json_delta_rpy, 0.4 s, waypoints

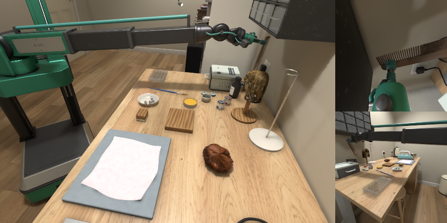R 756 935 1006, 62 76 -16, 5 -25 -97, 0. Camera 1188 177 1190, -68 44 -58, 53 85 3

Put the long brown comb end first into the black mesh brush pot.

{"arm": {"position": {"x": 23.4, "y": 31.5, "z": -6.1}, "rotation": {"roll": 12.1, "pitch": 6.8, "yaw": 1.2}}}
